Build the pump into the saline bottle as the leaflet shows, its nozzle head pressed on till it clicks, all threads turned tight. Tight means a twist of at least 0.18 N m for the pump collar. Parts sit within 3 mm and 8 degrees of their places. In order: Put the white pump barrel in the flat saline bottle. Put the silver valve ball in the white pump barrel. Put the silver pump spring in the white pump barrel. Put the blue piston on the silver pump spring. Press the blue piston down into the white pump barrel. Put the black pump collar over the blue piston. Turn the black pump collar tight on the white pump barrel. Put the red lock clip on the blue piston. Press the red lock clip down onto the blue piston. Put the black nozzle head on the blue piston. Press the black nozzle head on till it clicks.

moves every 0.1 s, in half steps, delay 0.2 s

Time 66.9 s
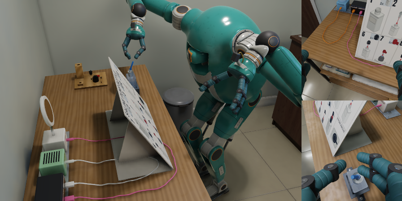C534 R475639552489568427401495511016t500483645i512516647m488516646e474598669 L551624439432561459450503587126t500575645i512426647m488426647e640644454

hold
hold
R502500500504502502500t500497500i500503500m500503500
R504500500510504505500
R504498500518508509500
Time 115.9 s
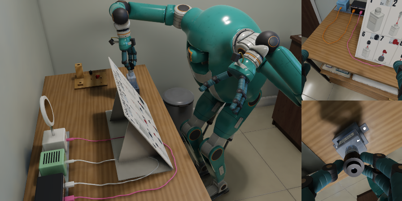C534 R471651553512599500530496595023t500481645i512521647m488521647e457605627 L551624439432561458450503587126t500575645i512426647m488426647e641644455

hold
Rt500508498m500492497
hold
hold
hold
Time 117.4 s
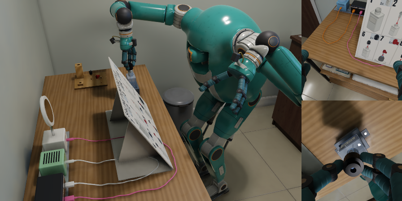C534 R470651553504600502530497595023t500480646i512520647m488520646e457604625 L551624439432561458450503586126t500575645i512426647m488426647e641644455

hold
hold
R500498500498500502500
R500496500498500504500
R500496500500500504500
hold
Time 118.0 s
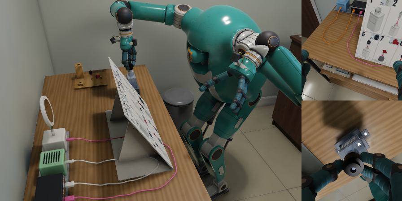C534 R470651553502600501530498595023t500480646i512520647m488520646e457604625 L550624439432561458450503587126t500575645i512426647m488426647e641644455

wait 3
R500500502
hold
R500502500t500509497m500494499
R500506500
R500508500
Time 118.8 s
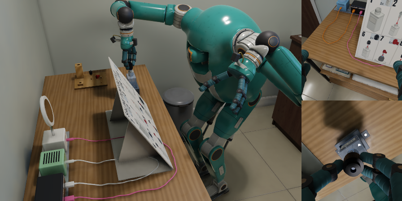C534 R470650553501600501530498595023t500480646i512520647m488520646e457603625 L551624439432561458450503587126t500575645i512426647m488426647e641644455

R500508500
R500506500
R502504500
hold
R500502500
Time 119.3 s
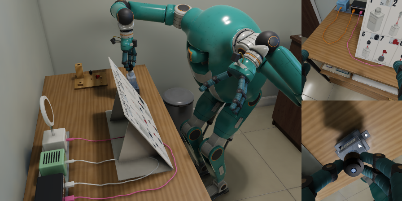C534 R470652553501600501530498595023t500480646i512520647m488521647e457604625 L550624439432561458450503587126t500575645i512426647m488426647e641644455

hold
hold
R500500500498500496500
R500502500498500494500
R502504500499500490500
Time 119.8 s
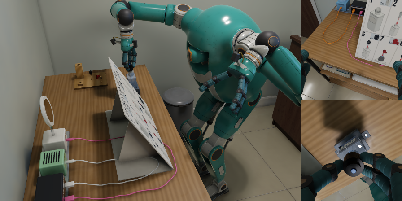C534 R470653553501600501530498595023t500480646i512520647m488521647e457605625 L550624439432561458450503587126t500575645i512426647m488426647e641644455

R502504500499500490500
R500506500498500492500
R502508500
R502512500500500502500
R502512500502500506500
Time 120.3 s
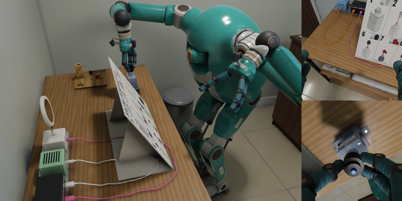C534 R471653553508600500530497595023t500480646i512520647m488521647e457606627 L550624439432561458450503587126t500575645i512426647m488426647e641644455

R502512500502500508500
R502510498499500510500
R502508498500500506500
R502506500
hold
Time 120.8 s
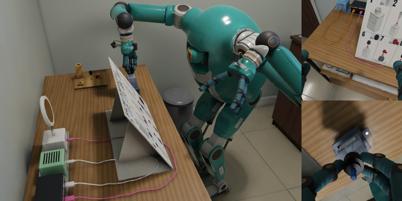C534 R471657553504600500530499595023t500480646i512520647m488521647e457607626 L551624439432561458450503587126t500575645i512426647m488426647e641644455

hold
hold
hold
hold
hold
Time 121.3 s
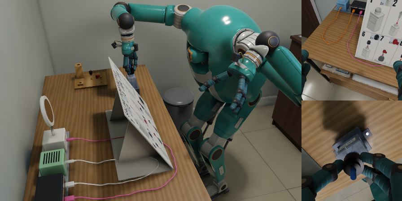C534 R472657553503600500530499595023t500480646i512520646m488521646e457607626 L551624439432561458450503587126t500575645i512426647m488426647e641644455

hold
hold
hold
hold
hold
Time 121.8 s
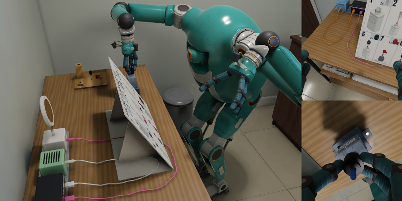C534 R472657553503600500530499595023t500480646i512520646m488521646e457607626 L551624439432561458450503587126t500575645i512426647m488426647e641644455

hold
hold
hold
hold
hold
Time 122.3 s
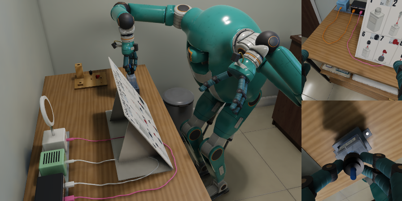C534 R472657553503600500530499595023t500480646i512520647m488521646e457607626 L551624439432561458450503587126t500575645i512426647m488426647e641644455

hold
R500504500500524500500
R498504500500550500500t500512495i500491497m500491497e500494502
R498504502500578500500t500513495m500490497
R498502502500600500500i500490497
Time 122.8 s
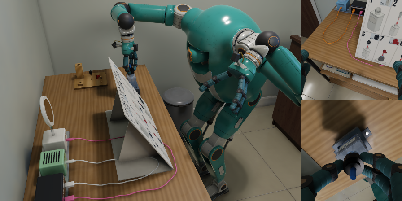C534 R472657553503600500532499595023t500480646i512520647m488521646e457607626 L551624439432561458450503587126t500575645i512426647m488426647e641644455

R498502502500608498500e502488508
R500504502500612498500
R500504504500612498500
R500504504500610498500e504486508
R500504502500612498500
